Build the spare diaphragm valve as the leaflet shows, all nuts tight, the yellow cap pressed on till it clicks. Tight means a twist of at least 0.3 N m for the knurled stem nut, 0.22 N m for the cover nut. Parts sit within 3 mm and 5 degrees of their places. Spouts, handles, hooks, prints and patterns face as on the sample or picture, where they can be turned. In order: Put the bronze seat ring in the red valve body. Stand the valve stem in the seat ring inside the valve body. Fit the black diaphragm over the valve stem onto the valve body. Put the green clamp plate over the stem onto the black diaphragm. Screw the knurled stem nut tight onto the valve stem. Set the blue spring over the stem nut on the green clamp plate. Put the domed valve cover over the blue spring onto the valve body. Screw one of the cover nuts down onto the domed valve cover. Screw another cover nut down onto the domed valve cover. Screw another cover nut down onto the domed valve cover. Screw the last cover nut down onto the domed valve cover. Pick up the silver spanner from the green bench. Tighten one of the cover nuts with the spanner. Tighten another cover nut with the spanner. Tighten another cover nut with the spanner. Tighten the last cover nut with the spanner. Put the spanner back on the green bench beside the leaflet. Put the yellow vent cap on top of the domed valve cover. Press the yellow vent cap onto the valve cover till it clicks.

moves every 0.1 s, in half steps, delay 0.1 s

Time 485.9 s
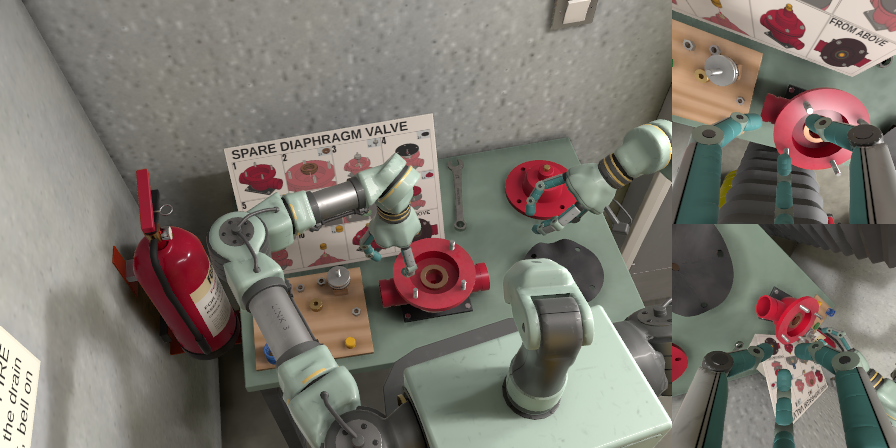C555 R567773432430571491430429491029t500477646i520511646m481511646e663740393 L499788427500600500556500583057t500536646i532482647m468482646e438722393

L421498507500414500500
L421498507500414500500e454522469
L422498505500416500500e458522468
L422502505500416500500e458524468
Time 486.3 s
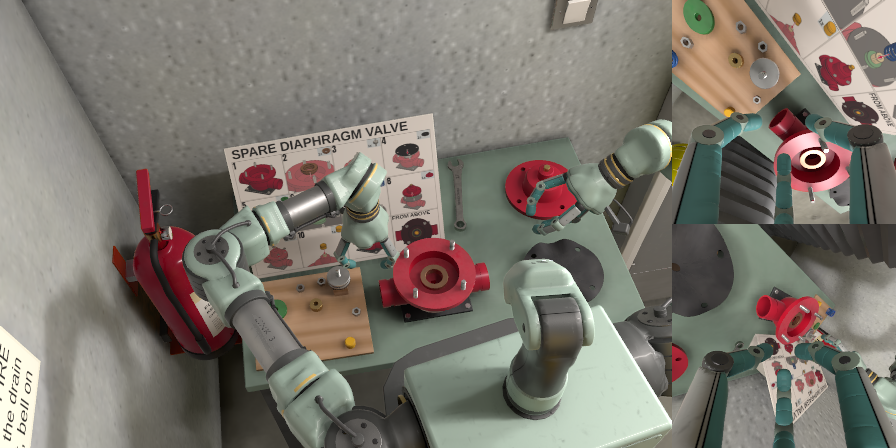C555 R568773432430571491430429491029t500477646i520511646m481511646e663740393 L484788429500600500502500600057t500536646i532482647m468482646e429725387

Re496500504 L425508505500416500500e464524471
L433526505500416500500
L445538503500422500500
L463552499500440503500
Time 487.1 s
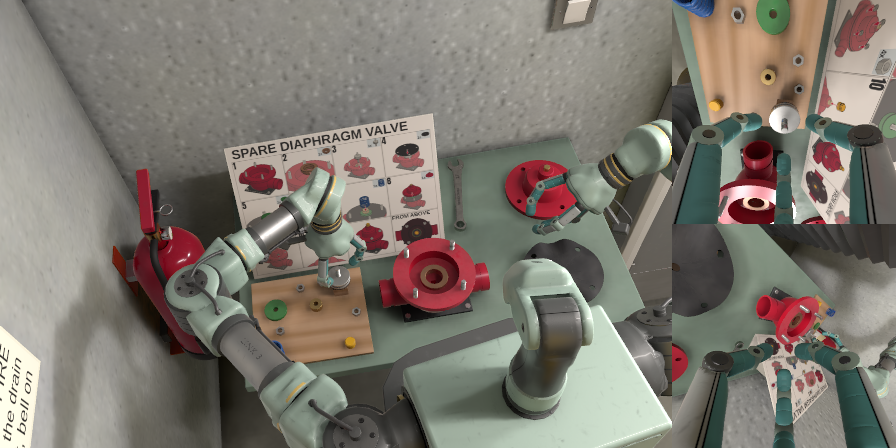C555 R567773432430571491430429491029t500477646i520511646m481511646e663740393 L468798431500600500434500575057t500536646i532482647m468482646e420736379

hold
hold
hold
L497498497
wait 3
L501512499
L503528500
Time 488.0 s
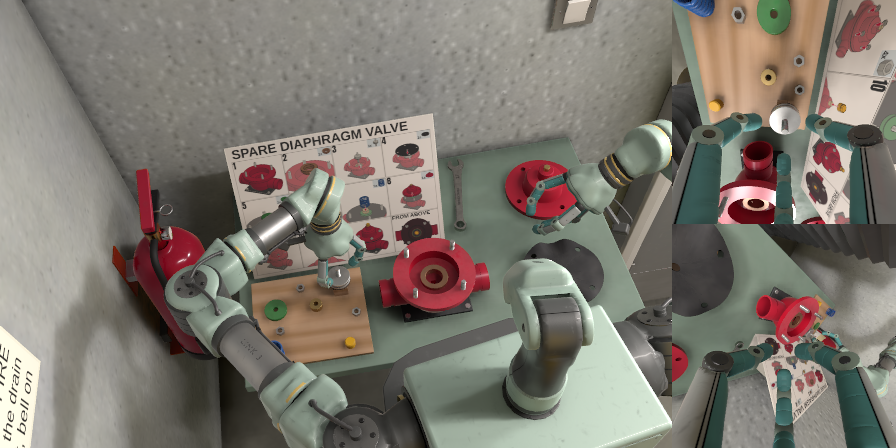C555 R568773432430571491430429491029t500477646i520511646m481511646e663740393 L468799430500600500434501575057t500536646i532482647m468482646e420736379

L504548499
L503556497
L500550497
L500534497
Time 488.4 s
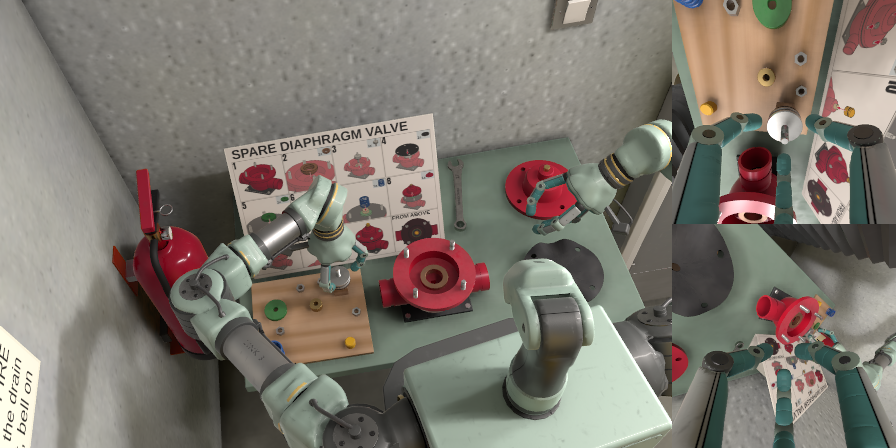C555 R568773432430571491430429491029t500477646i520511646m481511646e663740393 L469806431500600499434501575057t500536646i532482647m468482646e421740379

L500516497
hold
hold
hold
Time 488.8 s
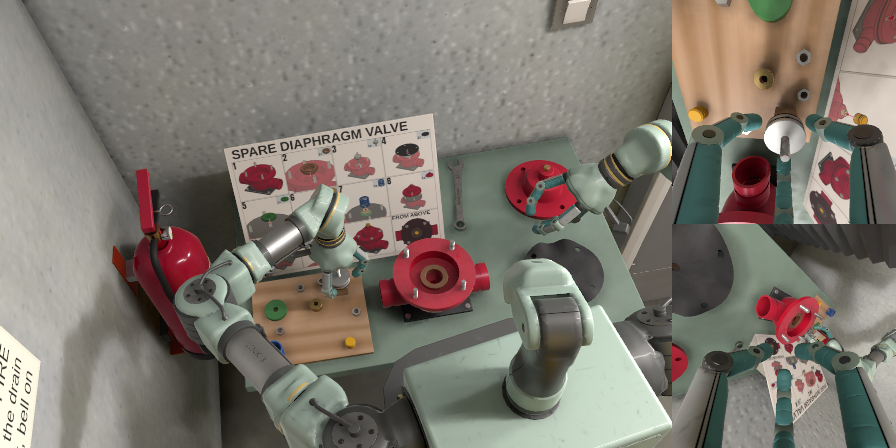C555 R567773432430571491430429491029t500477646i520511646m481511646e663740393 L469810431500600499434501575057t500536646i532482647m468482646e422743379

Lt500497500i496502500m503502500
Lt500496500i495503500m504502500
Lt500496500m504502500
Lt500496500i495503500m504502500
Lt500496500i495503500m504502500
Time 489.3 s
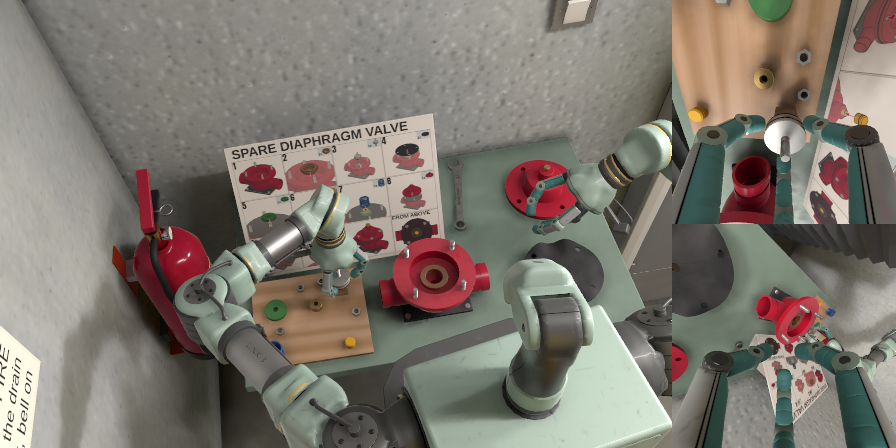C555 R568773432430571491430429491029t500477646i520511646m481511646e663740393 L469810431500600500434501575049t500533646i528484647m472483646e422743379

Lt500501500i495503500m504503500
Lt500498499i496502498m503502499
Lt500492498i490506496m509506497
L499498499t500486496i485509493m515509494
Lt500486496i484510493m516509493
Lm516509493
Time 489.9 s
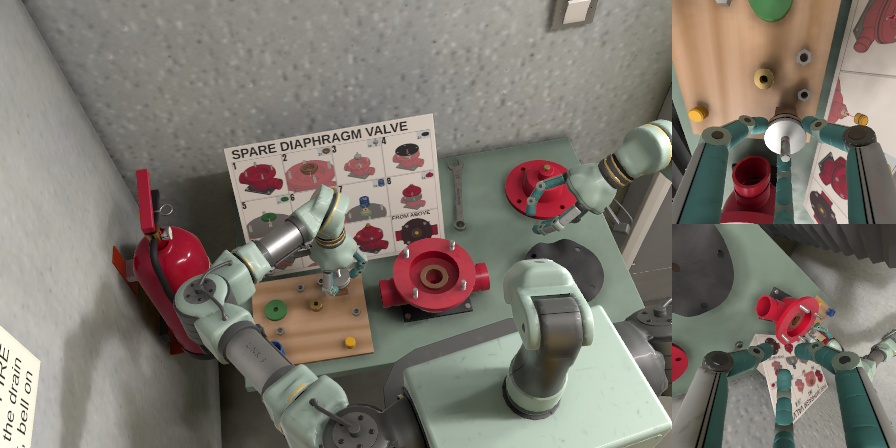C555 R568773432430571491430429491029t500477646i520511646m481511646e663740393 L469811431500600500434501575043t500530646i524486647m474485647e422743379

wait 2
L499486499
L499470499
L499436499
L503402497
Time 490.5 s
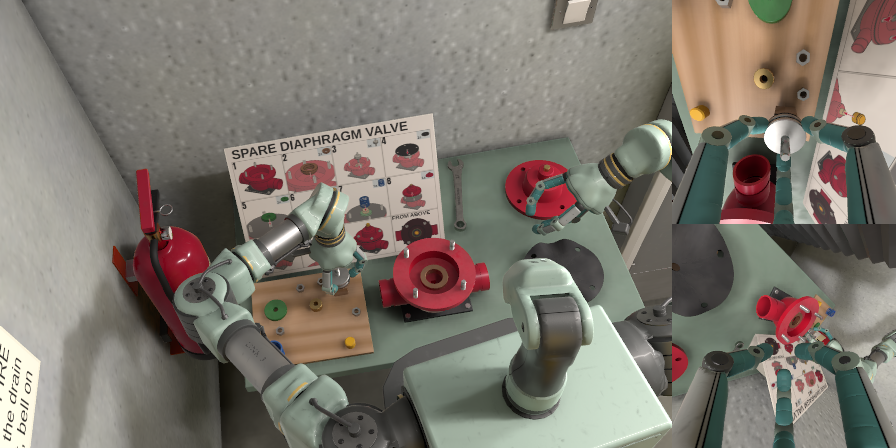C555 R567773432430571491430429491029t500477646i520511646m481511646e663740393 L469809431500600499434501575042t500531646i524486647m475485646e422743379

L510370496
L520360495
L547374491
L577402488
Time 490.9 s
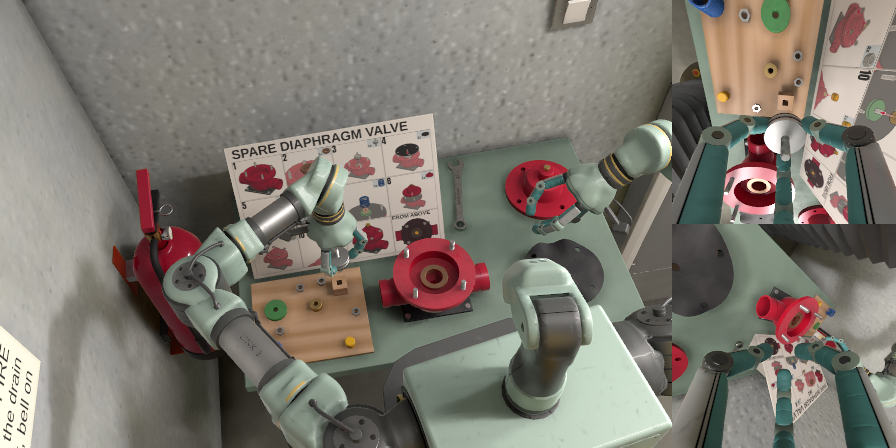C555 R567773432430571491430429491029t500477646i520511646m481511646e663740393 L471788431500600500434500575042t500531646i524486647m475485646e421731380

L609440484
L625470483
L635490482
L636496481
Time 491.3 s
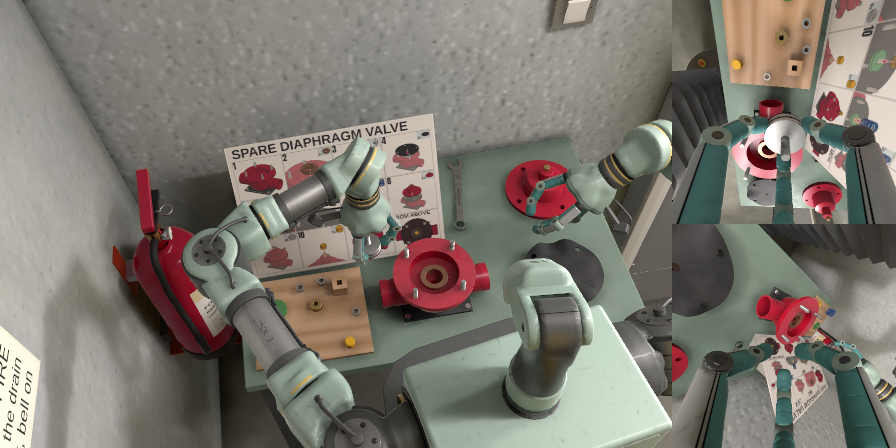C555 R568773432430571491430429491029t500477646i520511646m481511646e663740393 L489778429500600500434500575042t500531646i524486647m475485646e430724387

L636502481
L628510480e599526546
L595526484
L557536490
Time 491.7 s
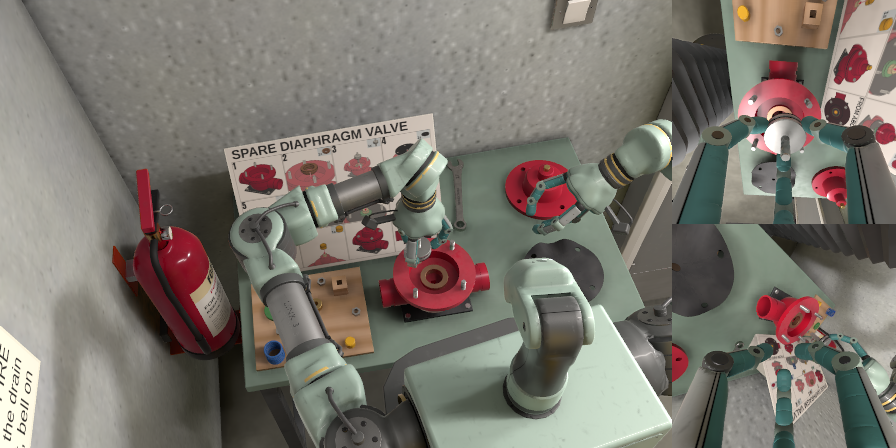C555 R568773432430571491430429491029t500477646i520511646m481511646e663740393 L513780426500600500434500575042t500531646i524486647m475485646e447726397

L520530495t500487495m514510493
L504514496
hold
hold
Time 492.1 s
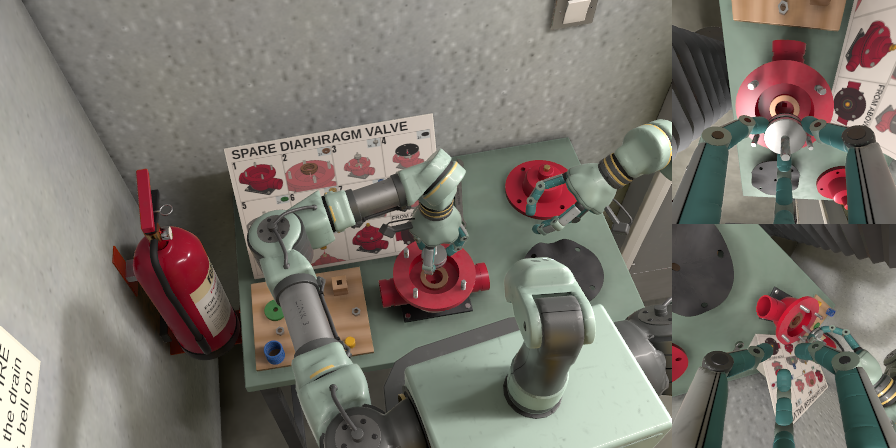C555 R567773432430571491430429491029t500477646i520511646m481511646e663740393 L518785425500600499434500575042t500531646i524486647m475486646e453731399

hold
L500506497500510500500
L499520499500520500500
L497544497500534500500
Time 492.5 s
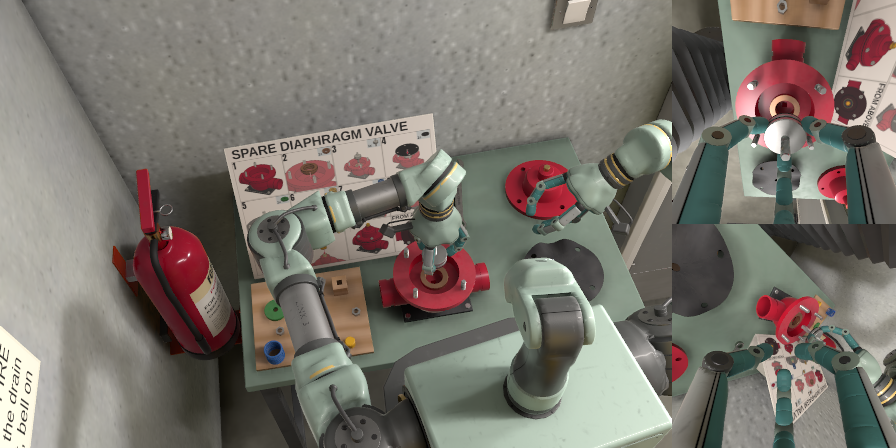C555 R568773432430571491430429491029t500477646i520511646m481511646e663740393 L518786425500600500435500576042t500531646i524486647m475486646e453731399

L497556497500542500500
L499556496501534501500
L500540497
L500522497
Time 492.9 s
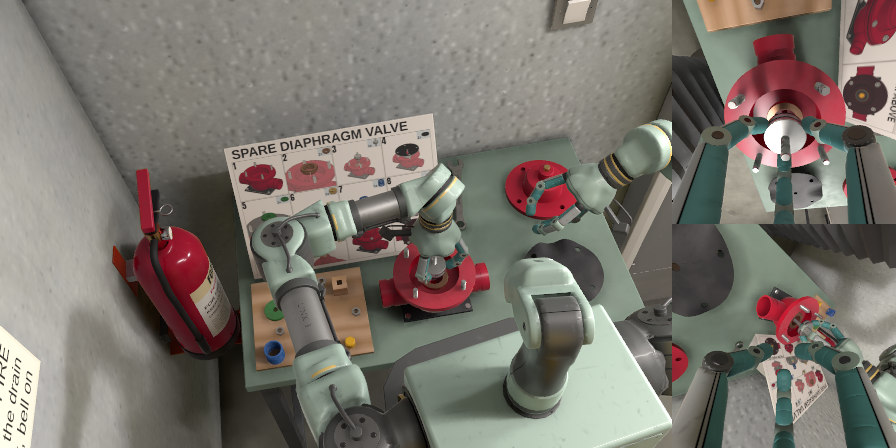C555 R567773432430571491430429491029t500477646i520511646m481511646e663740393 L518796425499600499454500589042t500531646i524486647m475486646e453736399

hold
Li485511493m515509494
hold
hold
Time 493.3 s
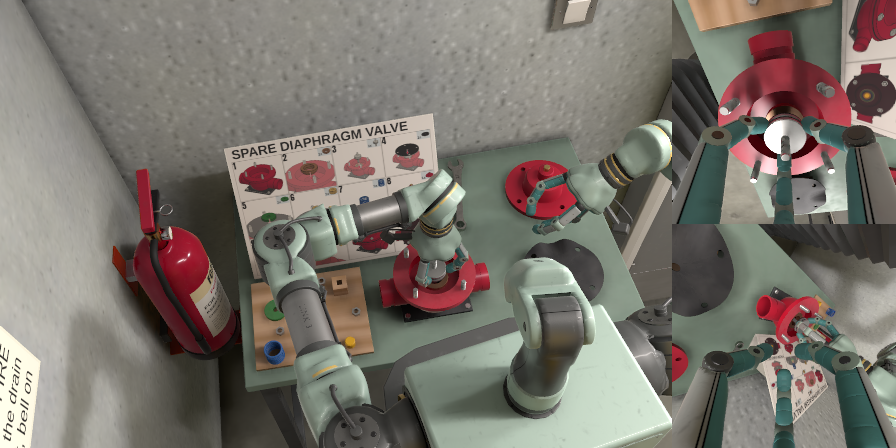C555 R568773432430571491430429491029t500477646i520511646m481511646e663740393 L518799425499600500454500589042t500531646i524486647m475486646e453738399

L497496497
L500500497
L500506497
L500508497
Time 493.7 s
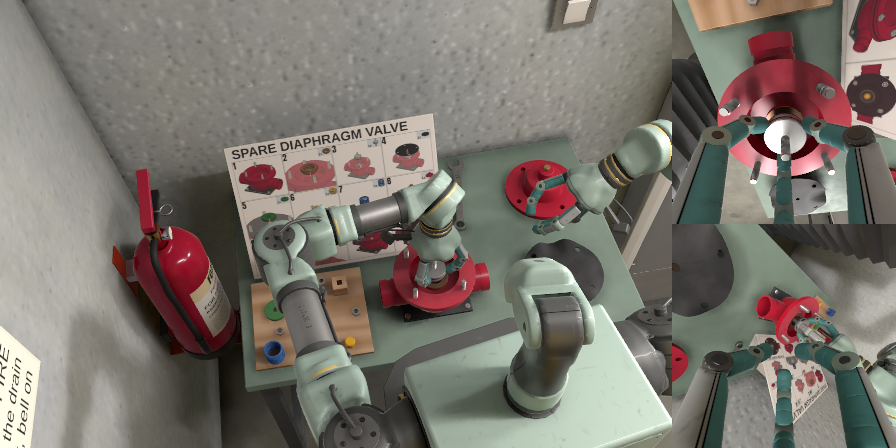C555 R568773432430571491430429491029t500477646i520511646m481511646e663740393 L518799425499600500454500589042t500531646i525486647m475486646e453738398

L497510497
L497508497
L497508497
L500506497
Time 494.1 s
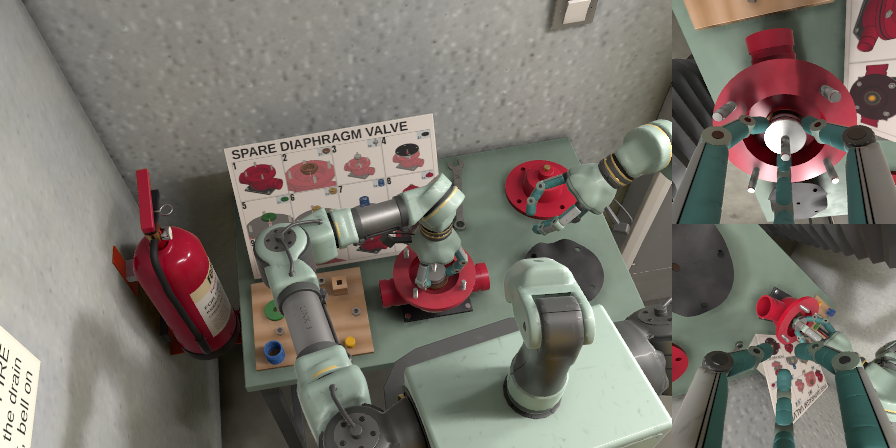C555 R568773432430571491430429491029t500477646i520511646m481511646e663740393 L518802425499600500454500589042t500531646i525486647m475486646e453739398

L500504497
hold
hold
R500498497 Li485510493m514509494
R511502497 L497498497t500494498i493505497m507504498
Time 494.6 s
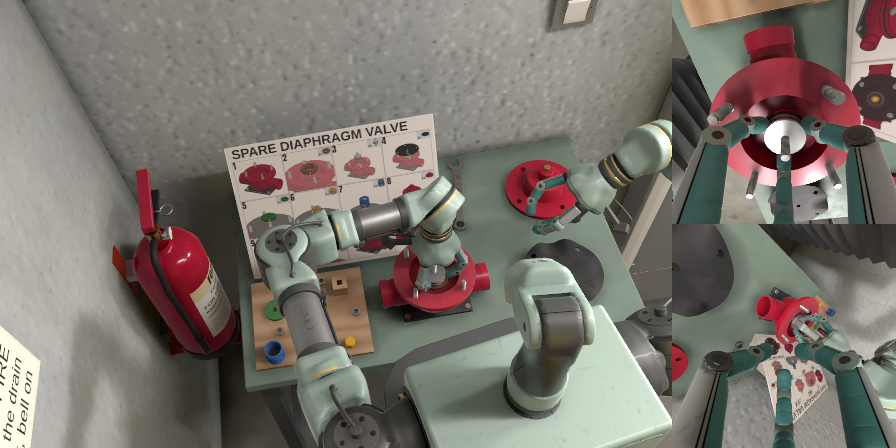C555 R568773432430571491430429491029t500477646i520511646m481511646e663740393 L518803425499600500454500589042t500531646i525486647m475485646e453741398

R526510498500500503500 Lt500501500i500500501m500500501
R547522500500500506500 Lt500502500i501499500m499499500
R565532499500502508500 L500494497t500502500i502499500m498499500
R583542501498502510500 L500480497
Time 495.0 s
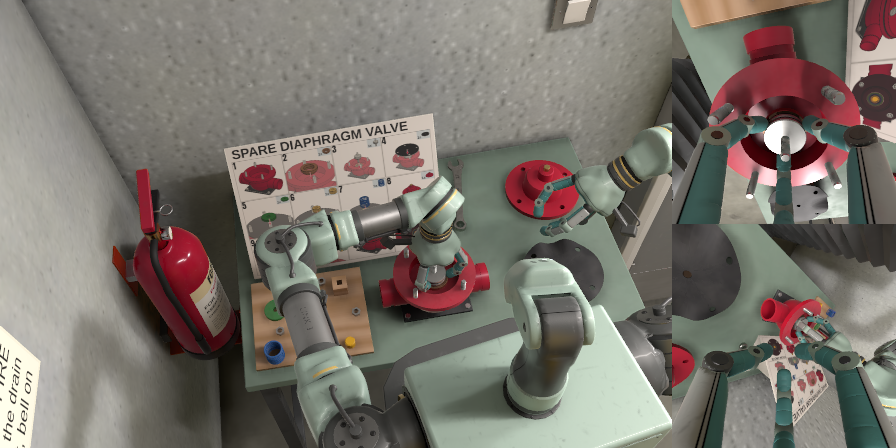C555 R573775433428569491431428491029t500477646i520511646m481511646e665739390 L518803425499600500454500589046t500533646i526485647m473484647e453741398

R598548501500504511500 L500460497
R606554501498504513500 L497428497500500497500
R609558501498504513500 L494402497500498494500t500499500i502499500
R600568501498502513500 L480384497500494486500m499500500
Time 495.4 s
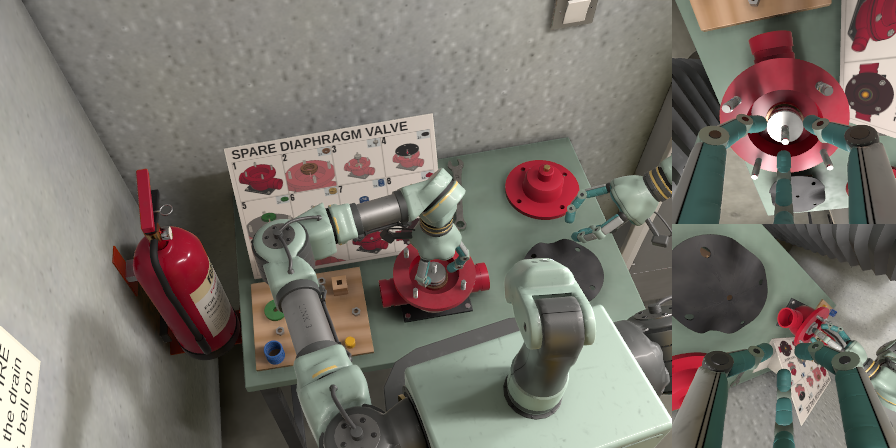C555 R590784433423564492437423494029t500477646i520511646m481511646e671732380 L518795425500600500454500589048t500533646i527485647m472484647e453737399

R590578502500502511500 L463382493499492479500t500500501
R574590499501502510500 L439390491499490473500t500501500
R558596500500502508500 L421402487498490472500
R537594498 L406416485501490472500
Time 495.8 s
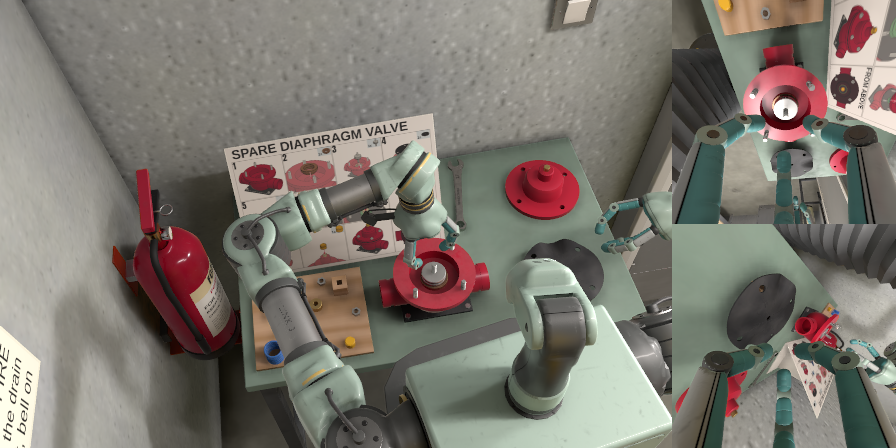C555 R604796434419558492442419495029t500477646i520511646m481511646e672732377 L513778425510599500451505587050t500533647i529484647m471484647e443728395

R520586498e487544512 L396426483501490472500e396504431
R507568496501500499500e487546512 L390434483501490472500
R503548497 L387440483501490472500
R500526497 L387442483502490473500
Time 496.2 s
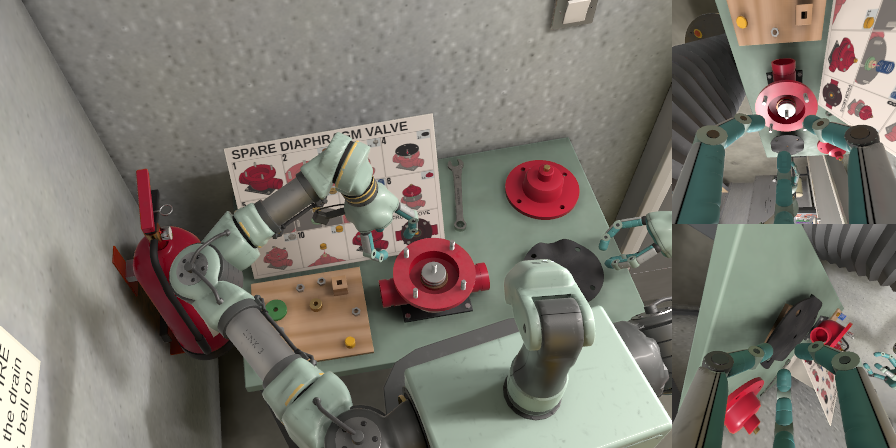C555 R609813434418556493444417495029t500477646i520511646m481511646e670740380 L494763422529596502447515583050t500534646i529484647m471484647e425727383

R500510497500500497500 L393446483502490476500
L411454485500492480500
L437464489502494484500
L466480494
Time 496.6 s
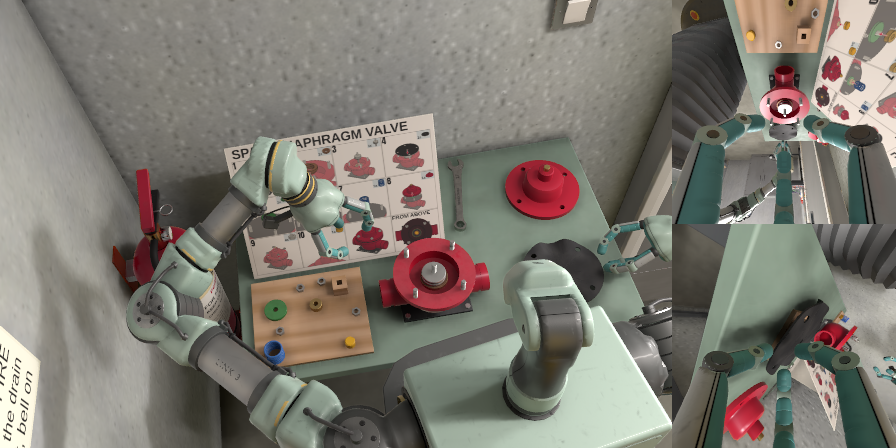C555 R609815434418557493443418495029t500477646i520511646m481511646e669743380 L477754420543590505445521581050t500534646i529484647m471484647e410727369

L486490497
hold
hold
hold
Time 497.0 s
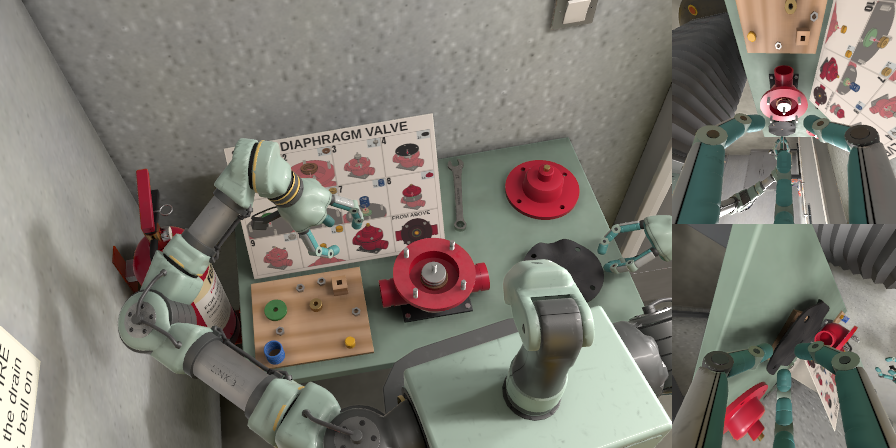C555 R609816434418557493443418495029t500477646i520511646m481511646e669743380 L475752420545589506445522580050t500534646i529484647m471484647e408727365

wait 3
R499496499
hold
hold
R492508497500498500500
R486520497
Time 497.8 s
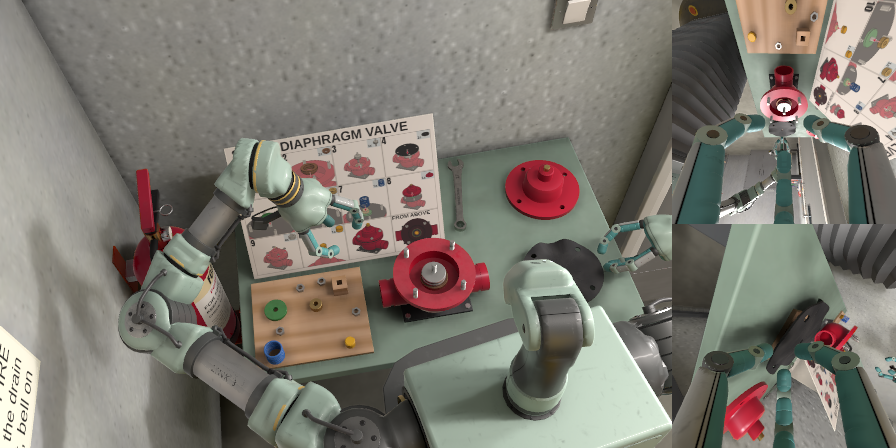C555 R609815434418557493443418495029t500477646i520511646m481511646e669743380 L475752420545589506445522580050t500534646i529484647m471484647e408727365

R473522495500496500500
R468514495
R463502493
R466498494
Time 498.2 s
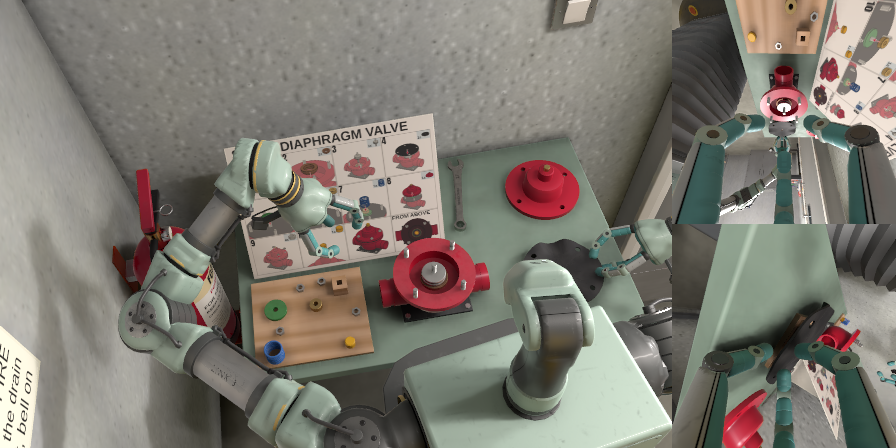C555 R605819434418557491443418494029t500477646i520511646m481511646e668746382 L475752420545589506445522580050t500534646i529484647m471484647e408727365

R476496495
R486496497
hold
hold
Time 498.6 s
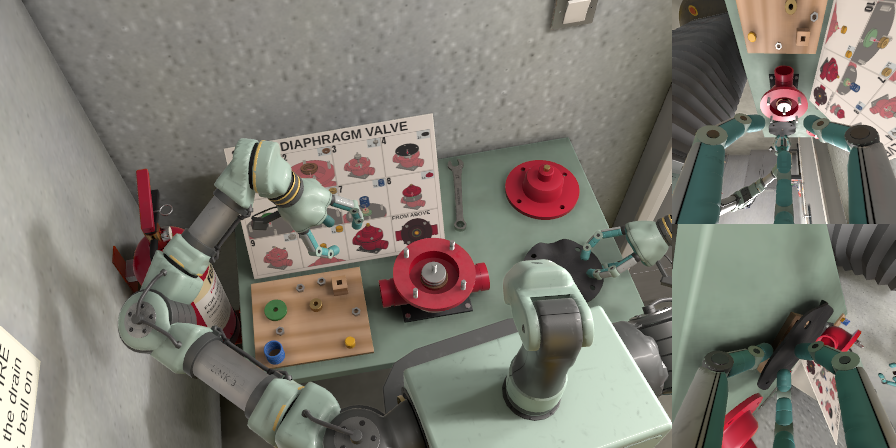C555 R601819433419557491443418494029t500477646i520511646m481511646e667747382 L475752420545589506445522580050t500534646i529484647m471484647e408727365

hold
Rt500505500i496498500m504498500
hold
Rt500505500i496498500m504498500
Rt500505500i496498500m504498500
Rt500505500i496498500m504498500
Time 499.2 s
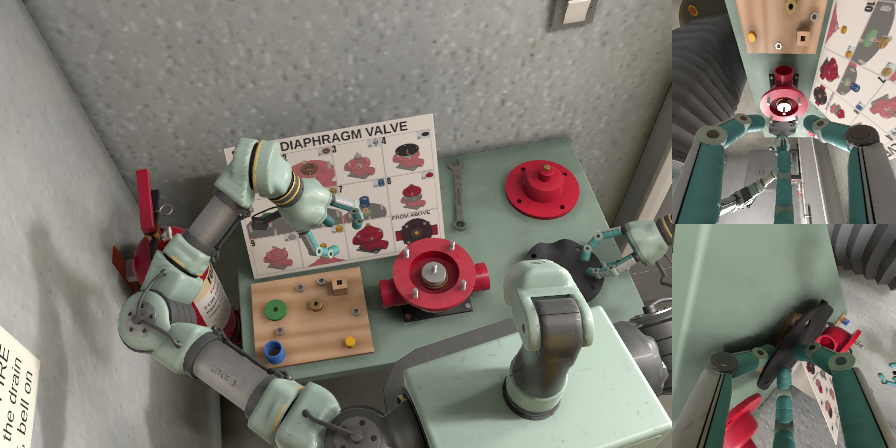C555 R601819433419557491443418494021t500482646i516509646m484509646e667747382 L475752420545589506445522580050t500534646i529484647m471484647e408727365

Rt500505500i496498500m504498500
Rt500505500i496498500m504497500
Rt500499500i496497500m504497500
Rt500499500i495497500m505497500
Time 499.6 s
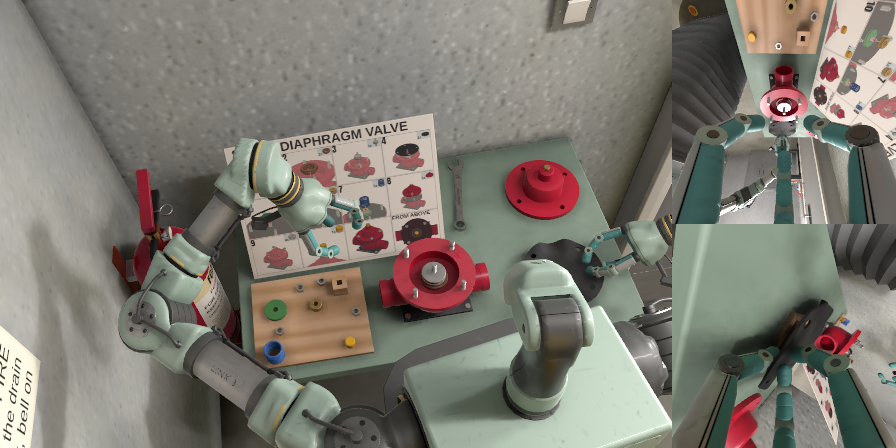C555 R601819434418557491443418494012t500487647i512508647m488508647e667747382 L475752420545589506445522580050t500534646i529484647m471484647e408727365

Ri495496499m505496499
Ri494496499m506496499
Ri494496499m506496499
Rt500502499i498498498m503497498
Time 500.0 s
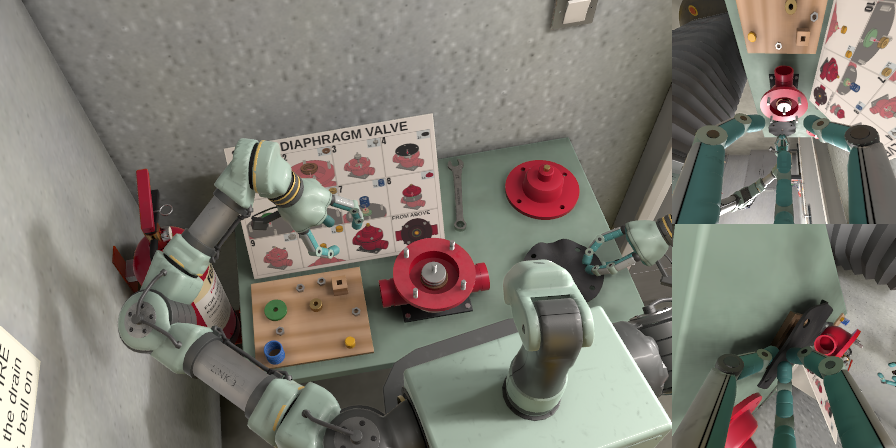C555 R601819433418557491443418494008t500485647i509506648m491506648e667747382 L475752420545589506445522580050t500534646i529484647m471484647e408727365

Rt500514493i484490488m516489488
Rt500525485i472483475m528482474
Rt500530479i466479465m535479464
Rt500527481
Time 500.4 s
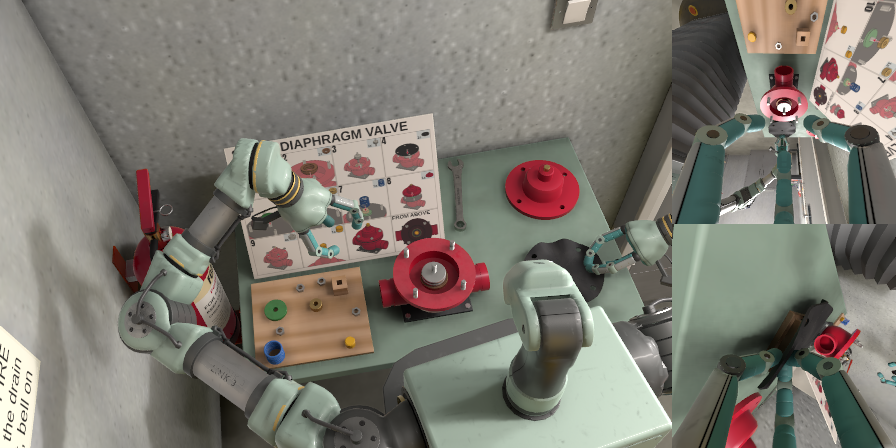C555 R601819434418557491443418494000t500490645i505504645m495504646e667747382 L474752420545589506445522580050t500534646i529484647m471484647e408727365

Ri469479467m532479466
hold
hold
R497488497500500503500
R494472497500500508500
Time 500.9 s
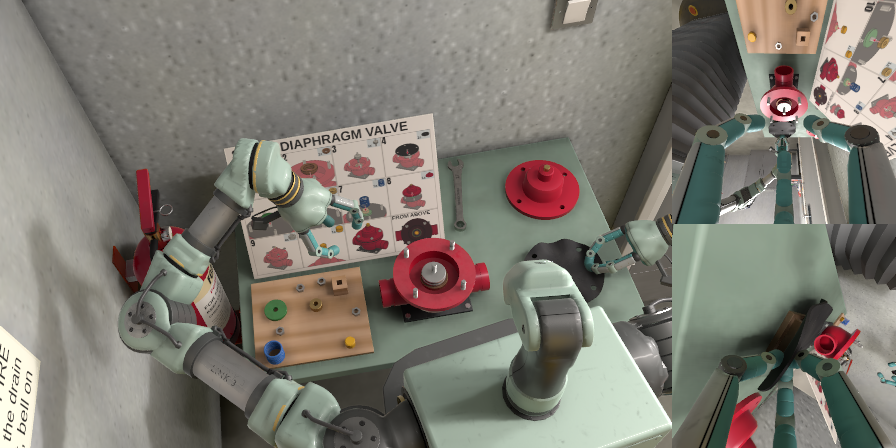C555 R601819434418557491443418494000t500492644i503504644m496505645e667747382 L475752420545589506445522580050t500534646i529484647m471484647e408727365

R490454496500500514500
R486442497500500517500
R479438495498500518500
R470438495500500520500
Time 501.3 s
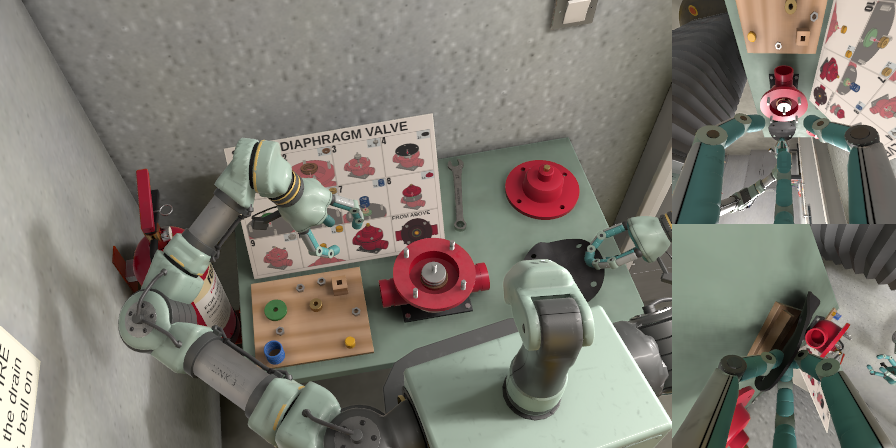C555 R600813433415551491449414495000t500492644i503504644m496504645e668745381 L475752420545589506445522580050t500534646i529484647m471484647e408727365

R463442493500500520500
R459446492500500520500t500525482
R459446492500500520500
R462444492498500518500t500526481
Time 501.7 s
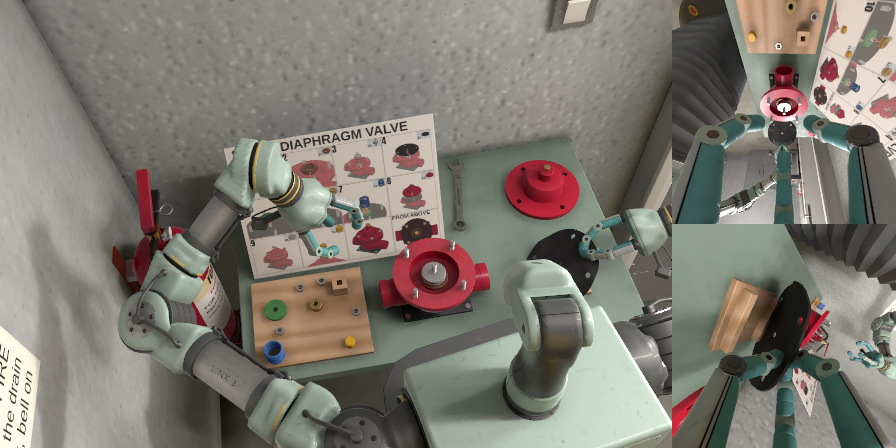C555 R594803433409541491459409495000t500492644i503504644m496504645e669743381 L475752420545589506445522580050t500534646i529484647m471484647e408727365

R470436495500500517500
R479428495498498516500
R486418497501500516500
R489412497501500516500
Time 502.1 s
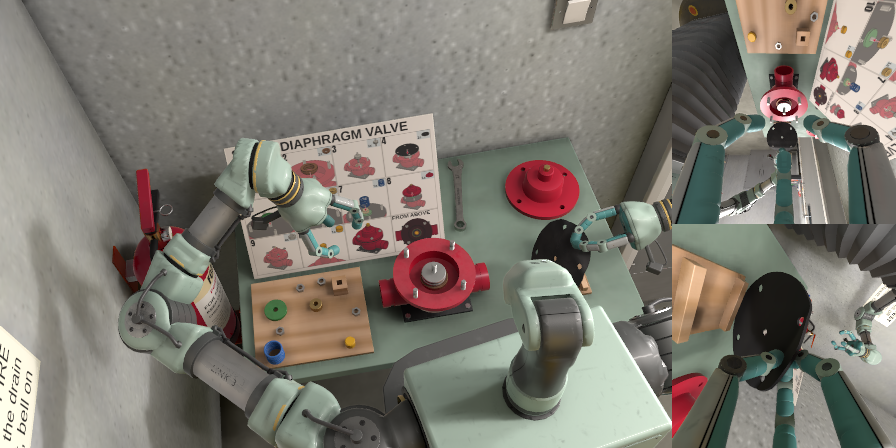C555 R588792432406531490469405496000t500492644i503504644m496504645e669741380 L475752420545589506445522580050t500534646i529484647m471484647e408727365

R482410495501500516500
R470412495500498514500
R445426492498498513500
R420444491500500508500
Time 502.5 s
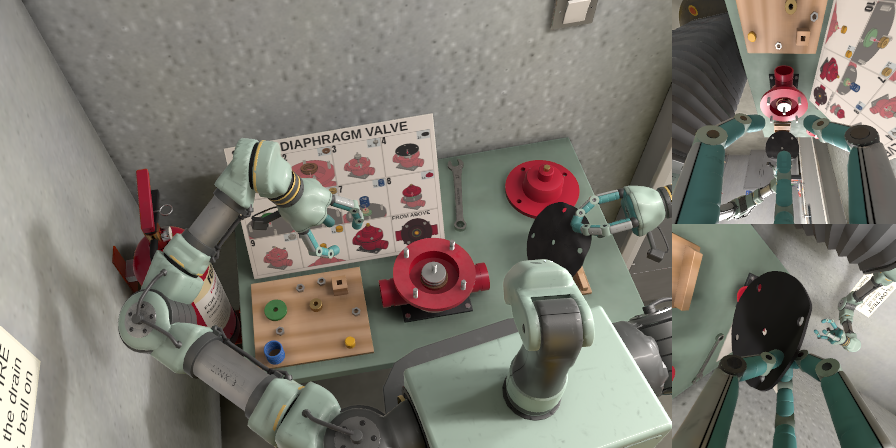C555 R586777432403523490477403496000t500492644i503504644m496504645e671736379 L475752420545589506445522580050t500534646i529484647m471484647e408727365

R400460488501500507500
R391466487501500507500
R390466486501498507500i469480468
R389466487
